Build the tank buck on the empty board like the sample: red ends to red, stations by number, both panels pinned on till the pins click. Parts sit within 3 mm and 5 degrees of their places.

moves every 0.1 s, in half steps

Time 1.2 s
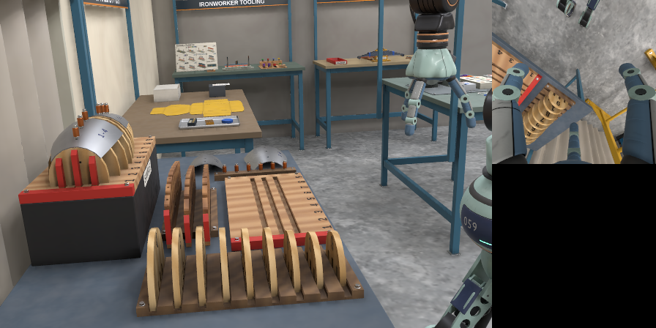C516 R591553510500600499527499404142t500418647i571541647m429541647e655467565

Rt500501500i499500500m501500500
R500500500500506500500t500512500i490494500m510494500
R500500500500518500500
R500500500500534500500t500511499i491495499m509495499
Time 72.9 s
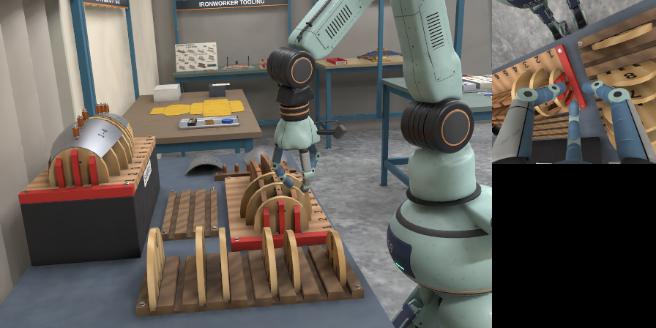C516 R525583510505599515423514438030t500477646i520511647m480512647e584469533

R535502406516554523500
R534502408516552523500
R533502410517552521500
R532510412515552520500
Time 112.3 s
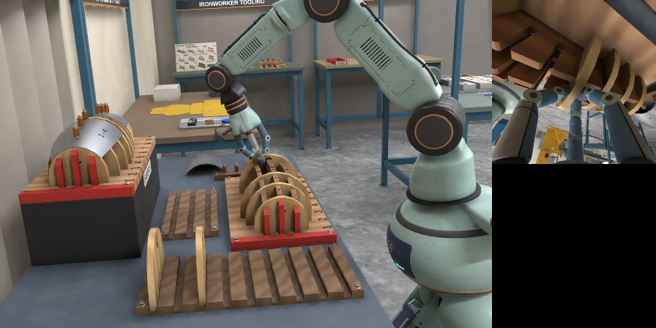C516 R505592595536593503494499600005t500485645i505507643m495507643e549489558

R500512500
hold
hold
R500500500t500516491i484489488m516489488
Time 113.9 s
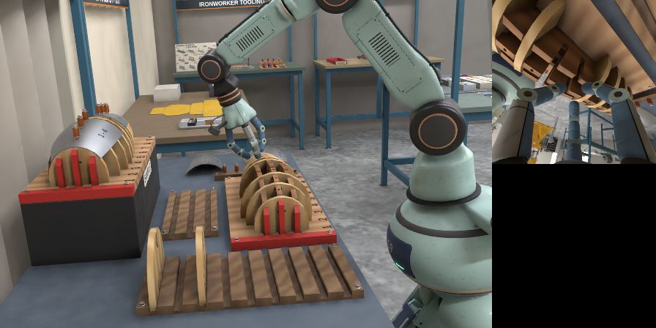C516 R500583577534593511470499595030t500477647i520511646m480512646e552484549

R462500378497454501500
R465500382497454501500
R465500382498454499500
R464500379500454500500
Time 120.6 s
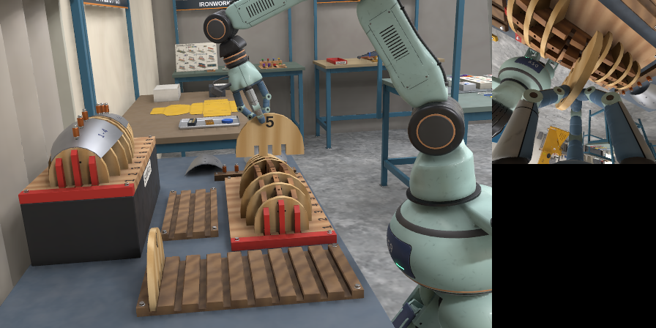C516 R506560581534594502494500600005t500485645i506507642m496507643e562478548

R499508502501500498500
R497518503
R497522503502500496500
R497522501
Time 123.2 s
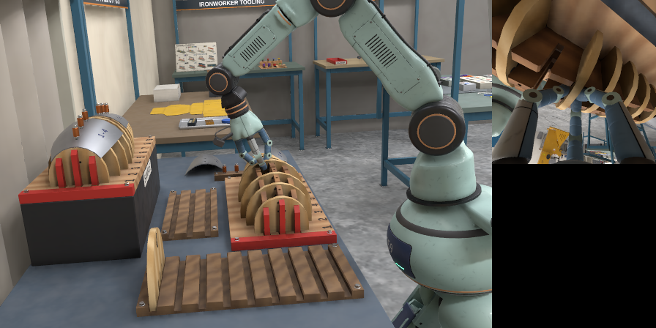C516 R506592582536593503494499600009t500483646i505508642m493508644e551486552

Rt500498499m499501499
R500500500t500501500i502500501m501500500
R500490500t500496500i510503504m493503501
R499476497t500496501i514504506m491502503
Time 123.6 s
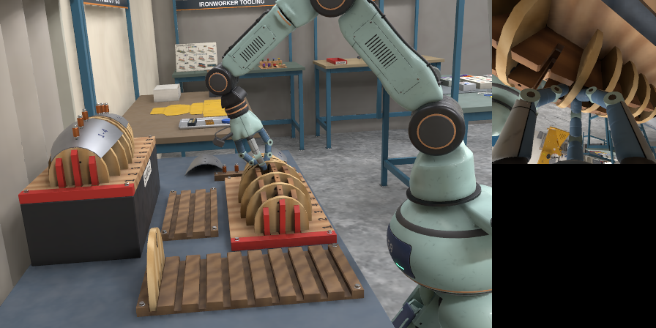C516 R506591582536593503494499600013t500481646i507509642m492509644e551486552

R491458485500494500500i516504505m489502502
R481450468500486500500i509502503m492501503
R465466436498472499500i503500500m496501501
R447488407498460499500t500499500i499499500
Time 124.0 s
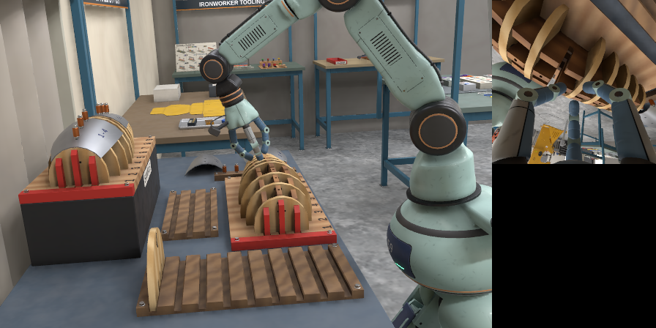C516 R501582574535593507482499598030t500478646i521512647m481511646e553484547

R440502393500456500500
R439502390500454500500
R441500391498454499500
R442500394497454501500
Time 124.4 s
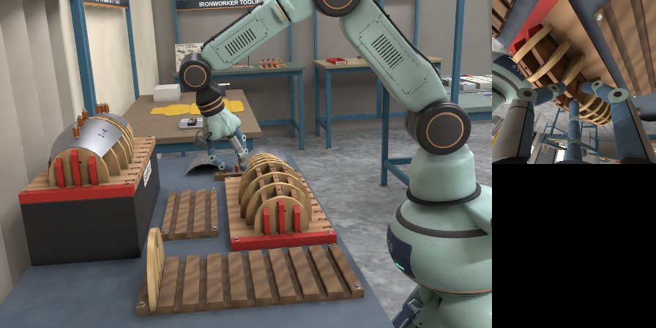C516 R488583550531593519450499586029t500477646i520511647m481511646e547487537

R440500393499454502500
R440500393499454502500m499500500
R439500390497454501500
R441500391498454499500
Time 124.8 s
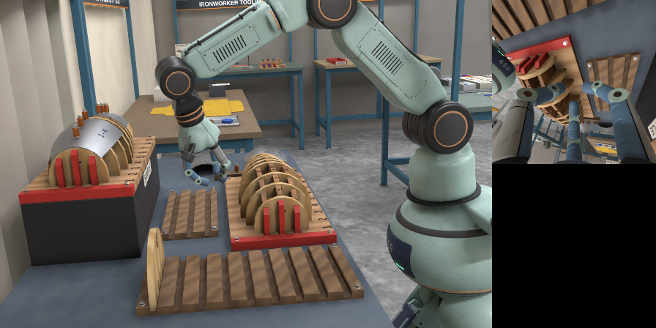C516 R475582526522593528423500563030t500477646i520511647m480511646e541493525

R442502394500454500500
R440502393499454502500
R440502393497454501500
R441500395497454501500
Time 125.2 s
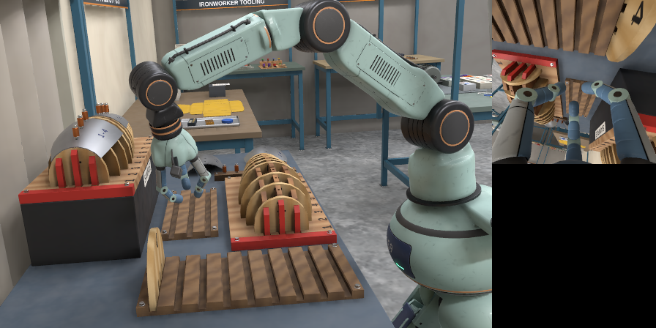C516 R463582502512594534406500533030t500477646i520511647m480511646e534505512

R442500394499454502500
R444504399499456502500
R453516414500464500500
R462528433500472500500
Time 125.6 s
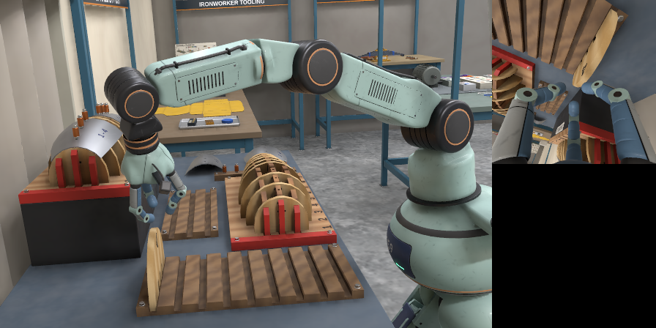C516 R451583481500594535400500501030t500477646i520511647m480511646e528524499

R477532464499484502500
R491528490499494502500
R499516502
hold
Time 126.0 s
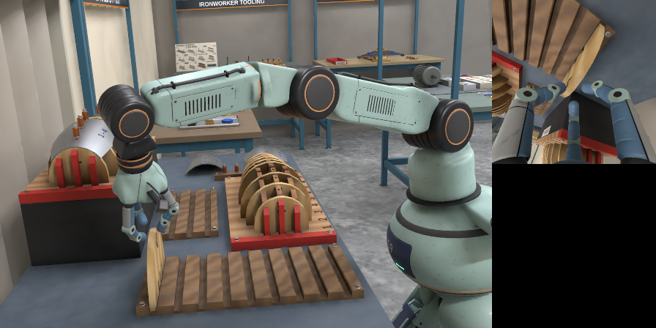C516 R448589476497594535400500493030t500477646i520511647m480511646e526532495

hold
R500500500
hold
hold
R499514497
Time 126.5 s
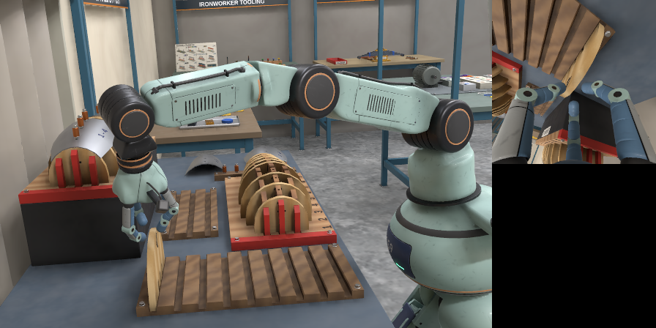C516 R448589476497594535400499493030t500477646i520511647m480511646e526532496

R500526496t500505500i495497500m505497500
R500532496t500511500i490495500m510494500
R500528496497500501500t500507500i495497500m506497500
R501518498t500508496i488493494m511494494
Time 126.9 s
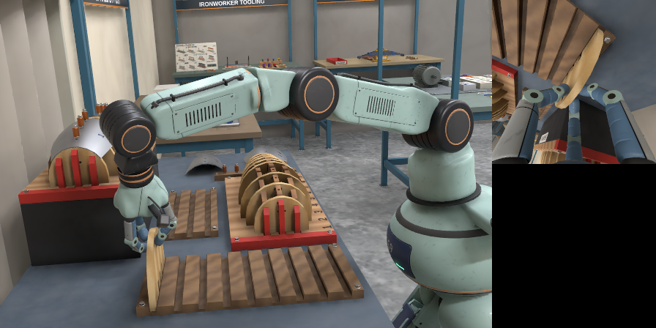C516 R448596475497594534400499494016t500483647i513509647m486509647e526533495

Rt500519488i477485483m523486483
Rt500529480i467479470m532480471
Rt500531479i473480473m526480475
Rt500531479i475480476m524481478
Rt500530480i473481472m527481474
hold
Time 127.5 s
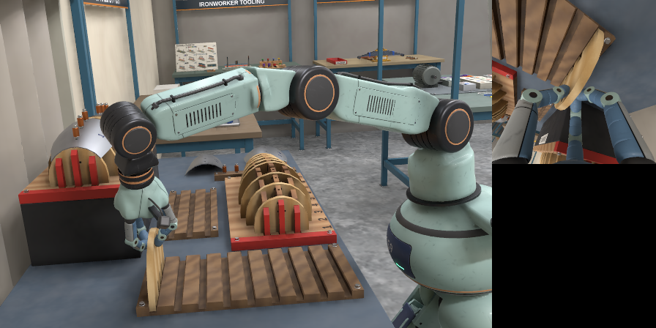C516 R448596475497594534400499494005t500485645i505507643m495507642e526532495

hold
R500486500
R502468501
R514446508m526481474
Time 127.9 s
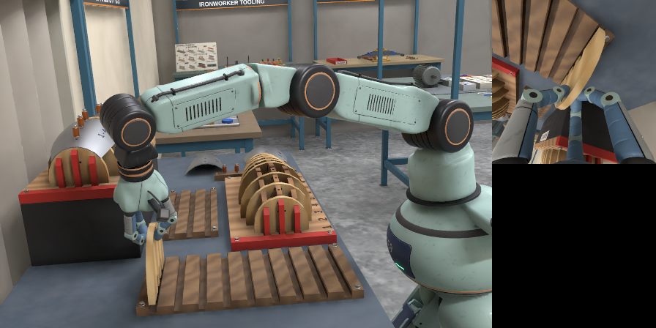C516 R449592475497594534400499493005t500485645i505507642m495507642e526532496

R530426516
R548406525
R563396535501502498500
R569396541501504498500
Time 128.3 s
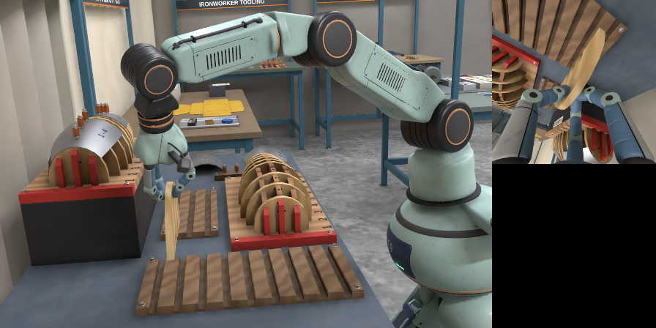C516 R460571482497594534400499494005t500485645i505507642m495507642e535509502

R569406548500508500500
R565430570500526500500
R562460593501544498500
R555480607501556498500
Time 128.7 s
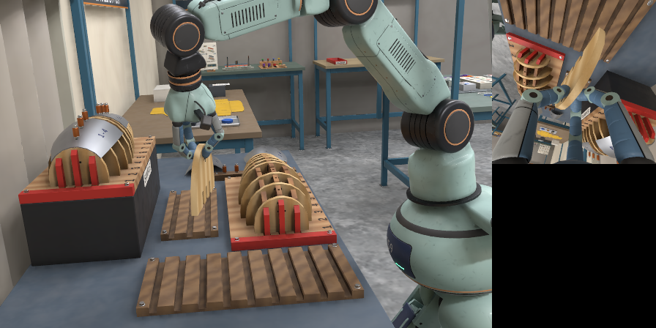C516 R474558498504594533401499517005t500485645i505507642m495507642e548491513

R554492611501560498500
R554496611501562498500
R551496608501560498500
R551496612501562498500
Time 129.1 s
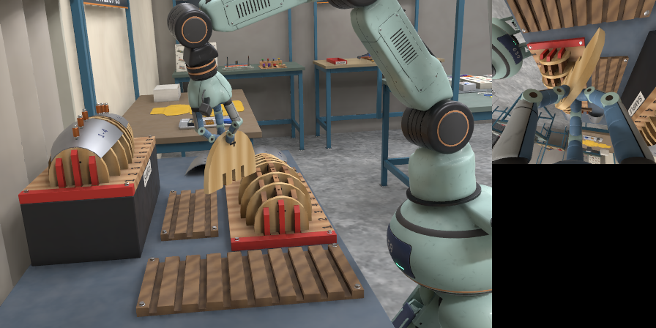C516 R485557523519594527419499559005t500485645i505507642m495507642e555482525

R550496610500560500500
R552496610500560500500
R551496608501558498500
R551496608501558498500
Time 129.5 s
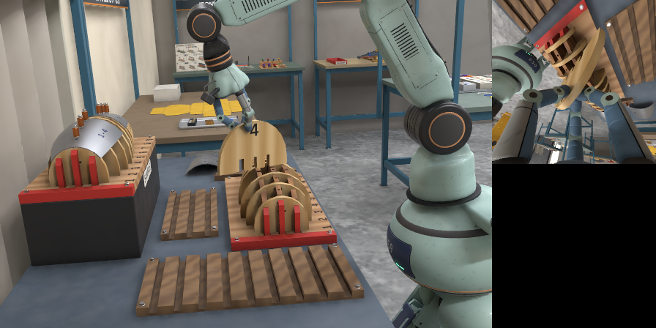C516 R497557547529594515454500589005t500485645i505507642m495507642e562478535

R552496606501558498500
R549496598503554499500
R541498586503546499500
R524504554500530500500
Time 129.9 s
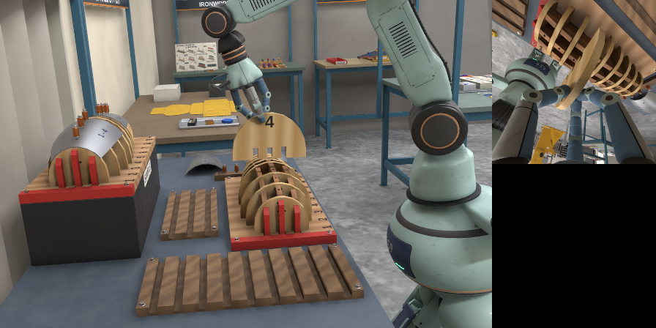C516 R506557567533594503490500599005t500485645i505507642m495507642e566476542

R514512528500516500500
R505510509
hold
hold
hold
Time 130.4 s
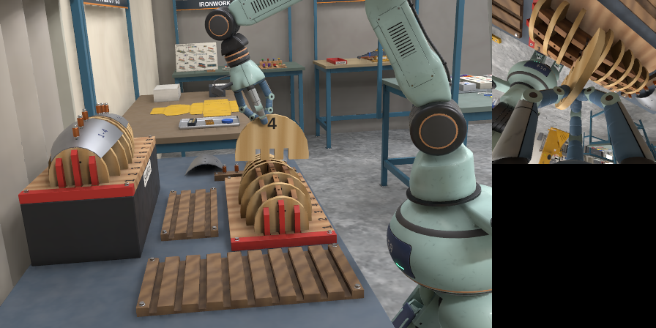C516 R507558569533594502494500600005t500485645i505507642m495507642e566476543

hold
R497508501502500496500
R497516503500500496500
R496522505500498496500
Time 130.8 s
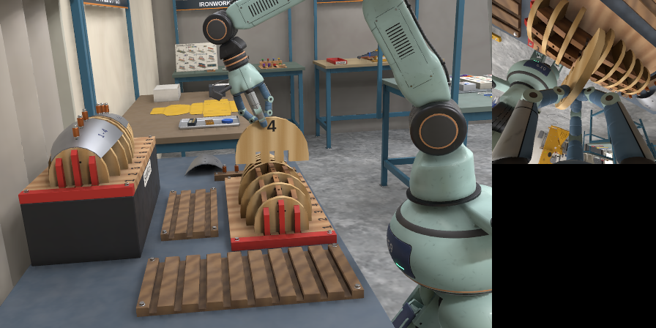C516 R507561569535594502494500600005t500485645i505507642m495507642e565476544

R498522504
R500520500
R500522500
R500534500
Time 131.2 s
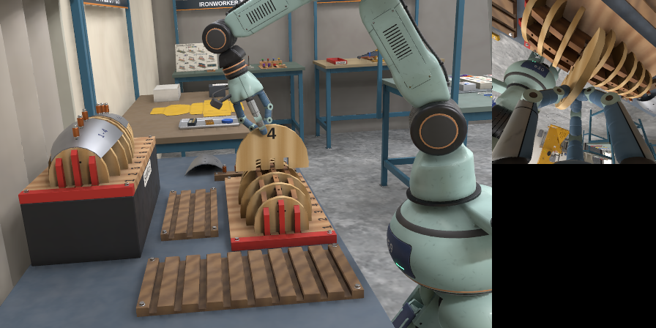C516 R507566569536593502493500600005t500485645i505507642m495507642e563478544

R500548500
R500558500
R500562500
R500556500
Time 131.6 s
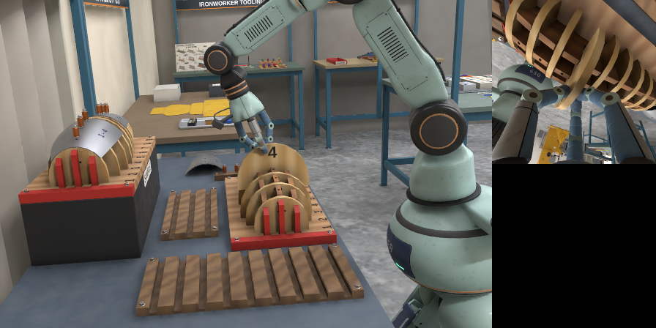C516 R507579569536593502493500600005t500485645i505507642m495507642e558480546

R500544500
R500534500
R500524500
R500522500
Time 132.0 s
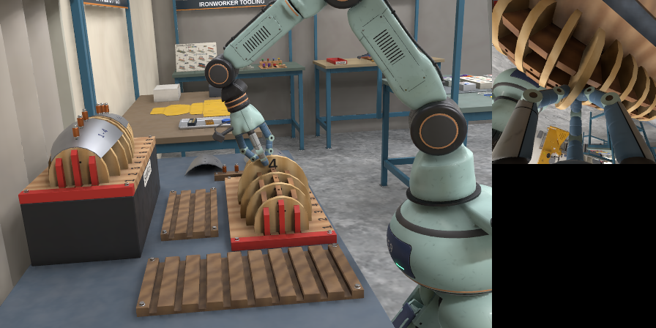C516 R506586570536593502493500600005t500485645i505507642m495507642e555482546

R500524500
R500524500
R500520500
R500512500
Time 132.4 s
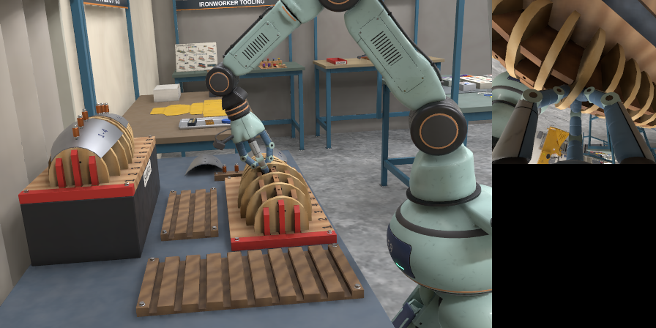C516 R506590570536593503493500600005t500485645i504507642m495507642e553484547

Ri473480473
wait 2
Rt500516492i485489489m515489489
R500504500t500501500i499500500m501500500
Rt500498500i502501500m498501500
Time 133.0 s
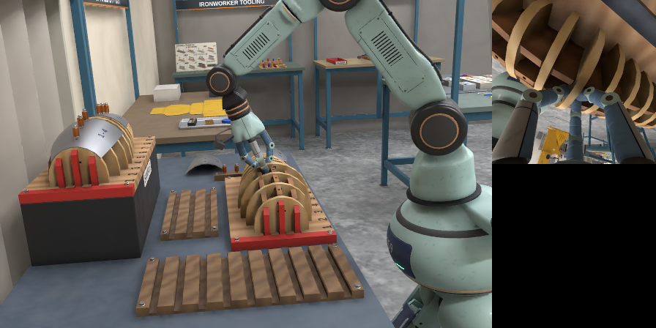C516 R506590569536593503493500600007t500484646i505507642m494507643e553483547

Rt500497500i503502500m498502500
Rt500498499i503501500
R500502500t500501499i502500501m501500499
R500494500t500498500i506502502m499501500
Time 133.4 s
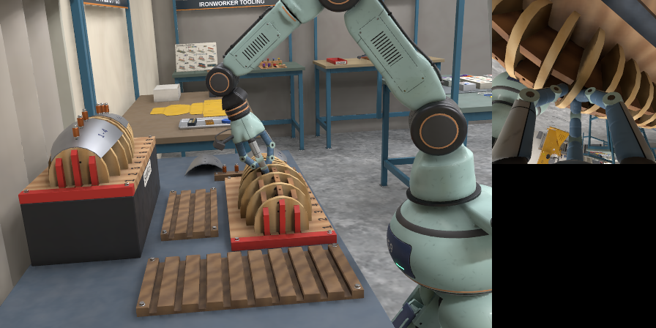C516 R506591570536593503493500600011t500481645i505508641m491509643e553484547

R500486500t500498500i506503502
R500474500i506502501
R500464500i505502501m497501501
R500468500t500499500i506501502m494502502
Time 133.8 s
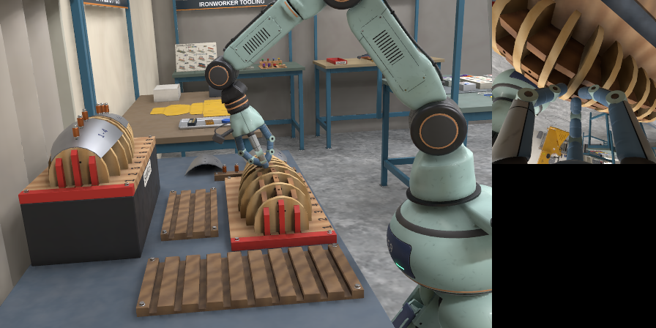C516 R506585570536593503493500600017t500480645i511510643m490509643e555482546

R500480500t500498501i506501503m492502503
R500490500i506501503m493501503
Rm495501502
Ri503500501m497500501
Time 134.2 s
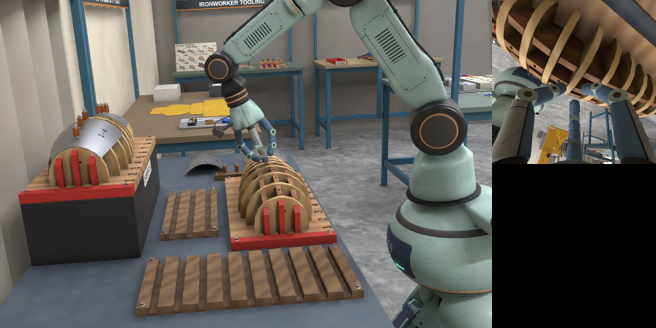C516 R506583569536593502493500600027t500478646i518512646m483511646e556481546

Rt500499500
hold
Rm499501500
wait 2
B500498500
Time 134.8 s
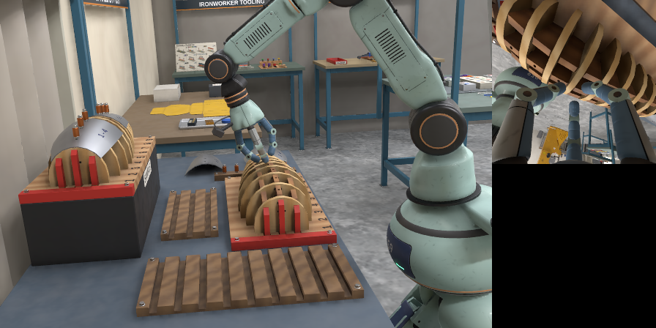C516 R506583569536593503493500600030t500477646i519511647m481512646e556481546

B499496500
B499493500
B500491500
B500489500
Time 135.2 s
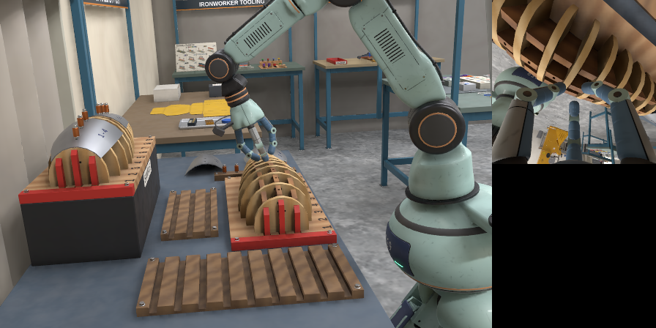C516 R506583573536593503493500600030t500477646i519511647m480512646e556481549

B500487500
B499484500
B499482500
B499480500
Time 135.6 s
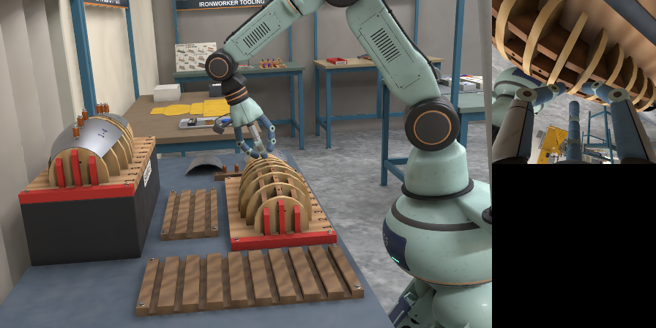C516 R506583580536593503493500600030t500477646i519511647m480512646e556481556

B499478500
B499476500
B499474500
B499472500
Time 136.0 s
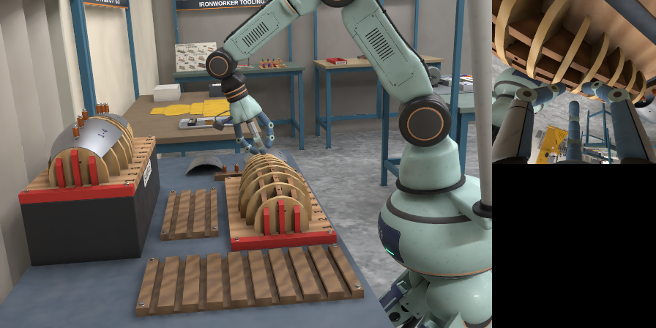C516 R506583591536593503493500600030t500477646i519511647m480512646e556481566

B499471499
B499469499
B499468500
B499467500
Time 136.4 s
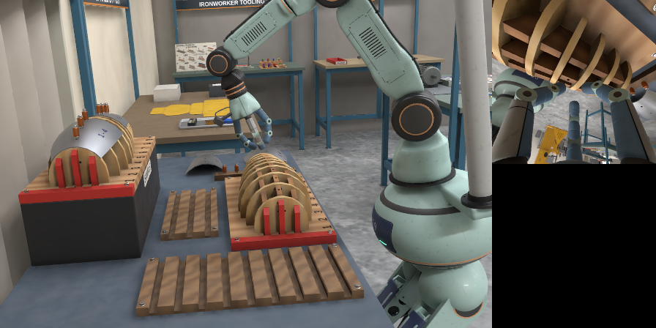C516 R505583605536593502493500600030t500477646i519511647m480512646e555481580

B499466500
B499464500
B499462500
B498462500
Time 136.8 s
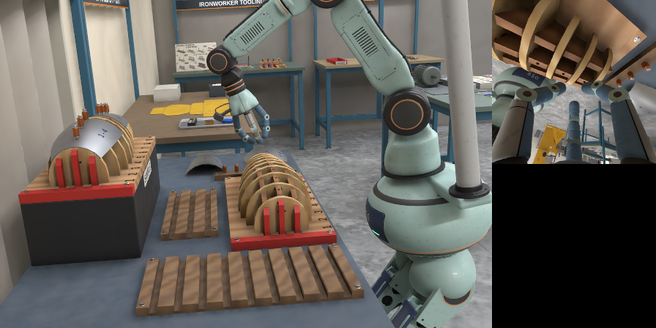C516 R504583621536593502493500600030t500477646i519511647m480512646e554481595

B498462500
B499462500
B499461500
B498460499
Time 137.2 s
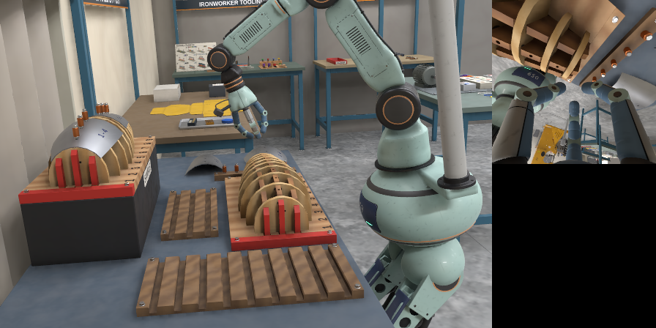C516 R504583638536593502493500600030t500477646i519511647m480512646e554481612

B498460499
B499460500
B499460500
B498461500
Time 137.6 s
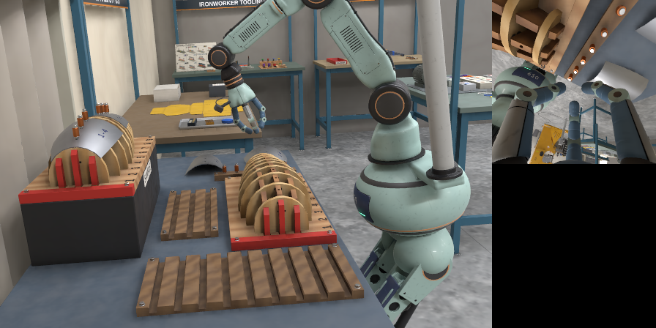C516 R503583656536593502493500600030t500477646i519511647m480512646e553481630

B498461500
B499461500
B499462500
B499463500
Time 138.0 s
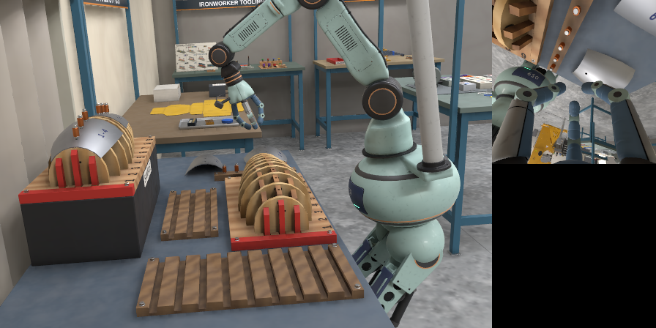C516 R502583673536593502493500600030t500477646i519511647m480512646e552481647

B499464500
B498466499
B498466499
B499468500
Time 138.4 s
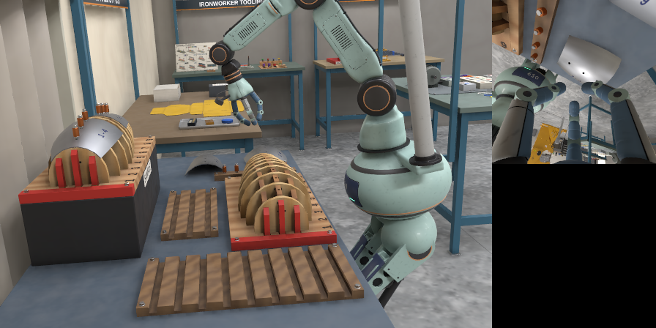C516 R502583688536593502494500600030t500477646i519511647m480512646e552481663

B499469500
B499471500
B499472500
B499474500
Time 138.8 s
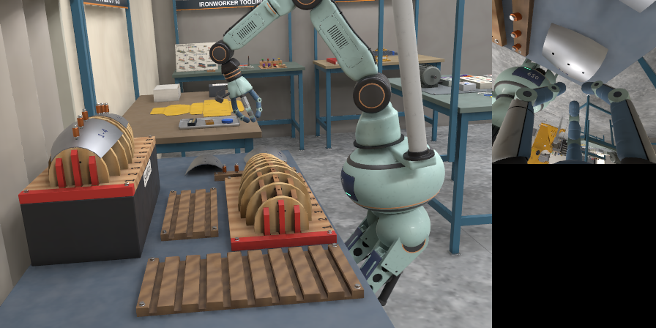C516 R501583701536593502494500600030t500477646i519511647m480512646e551481676

B499476500
B499478500
B499480500
B500483500
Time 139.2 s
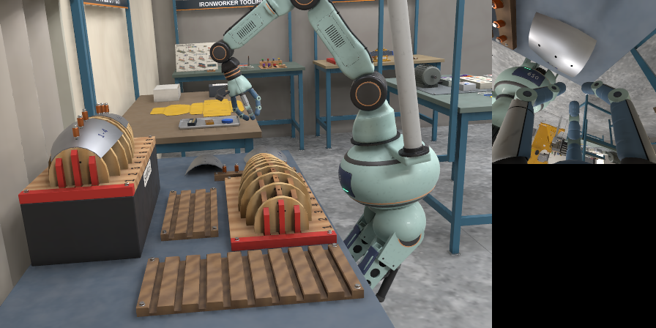C516 R501583710536593502494500600030t500477646i519511647m480512646e551481686

B500485500
B499487500
B499489500
B500491500
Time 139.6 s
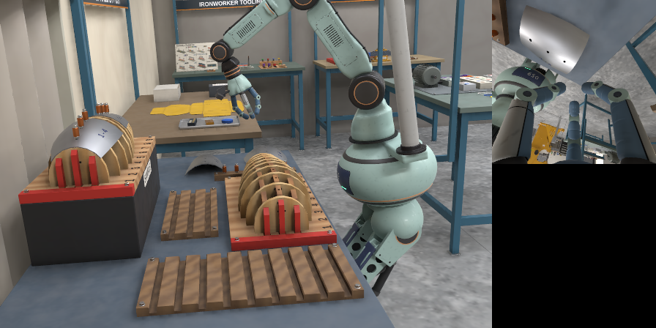C516 R501583716536593502494500600030t500477646i519511647m480512646e551481691

B500493500
B500496500
hold
hold
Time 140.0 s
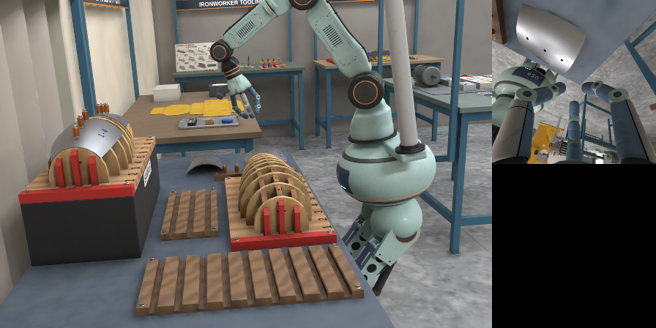C516 R501583717536593502494500600030t500477646i519511647m480512646e551481693

hold
hold
hold
R504502502490502502500t500502499i496498498m503498499
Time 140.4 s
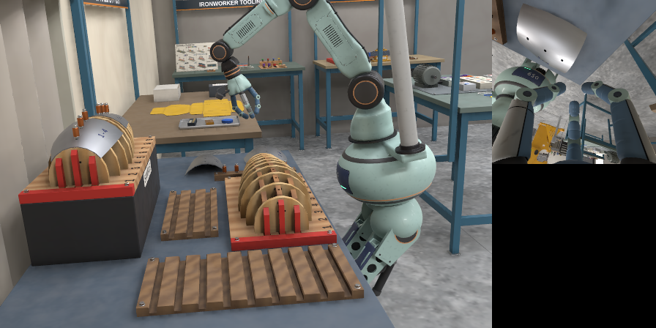C516 R501583717536593501494501600030t500477646i519511646m480512646e551481693

R507502503481504505500t500513495i484490492m515491493
R512504507466506507500t500504499i494496498m505497498
R513508510452508509500t500514494i483490490m517490490
R514510513447510512500t500499501i501501501m500500501
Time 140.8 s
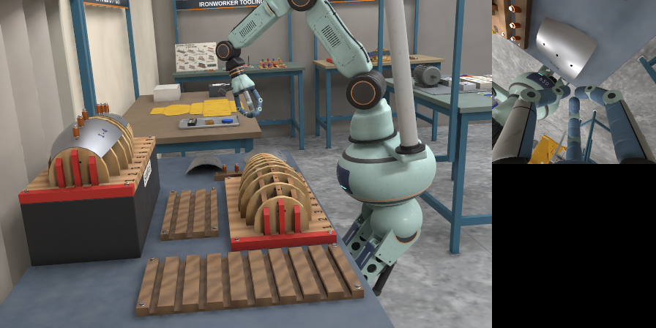C516 R503584718530592473498529596003t500488642i506503640m493504640e551482699

R515510511447512512500t500495503i508505504m493504504
R517508510445512511500i511507507
R517510510444510513500m492504504
R517512512444510513500
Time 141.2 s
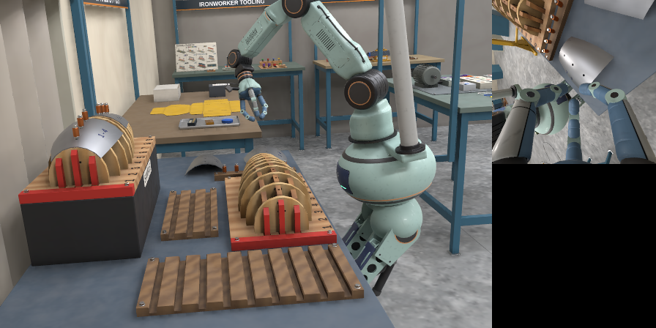C516 R506586719519575436500565576022t500481646i516509647m484509646e549487711

R517516512445510511500
R516528514447510512500
R514544517447510512500
R511562525457508509500
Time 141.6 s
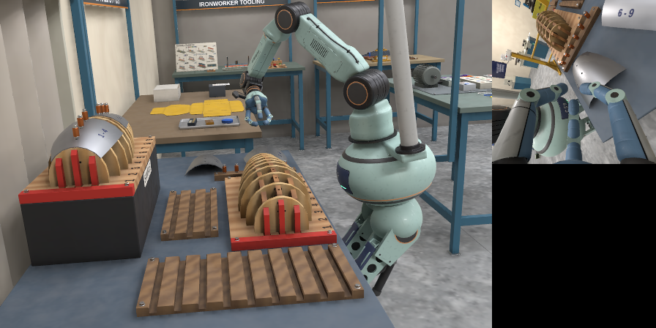C516 R509592722508545411498589545023t500480646i517509647m483509646e544500728

R509578528467506505500
R505580524483504503500
R502574521495502502500
R500554515
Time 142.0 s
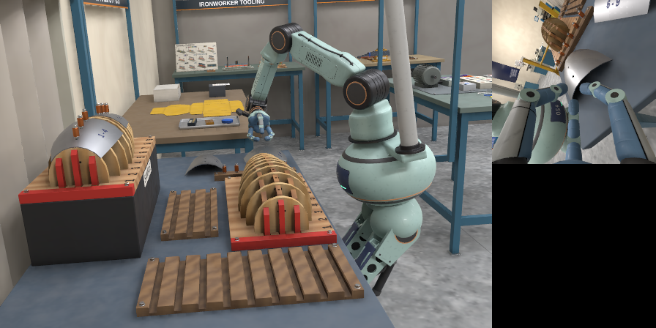C516 R510608727506534406497594534023t500480646i517509647m483509646e539518741

R500534511
R500516504
hold
R500500500500500500500
hold
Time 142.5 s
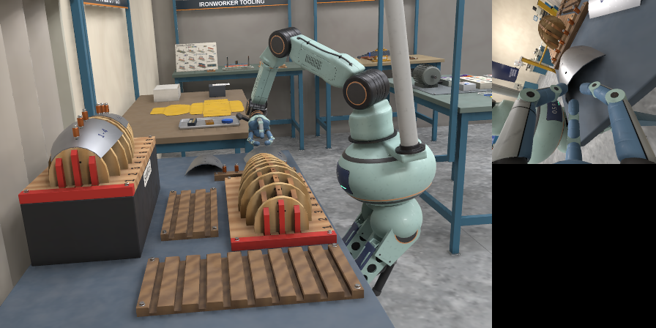C516 R510612728506534406497594534023t500480646i517509647m483509646e538522743

hold
R500502491
R503506479
R505510465
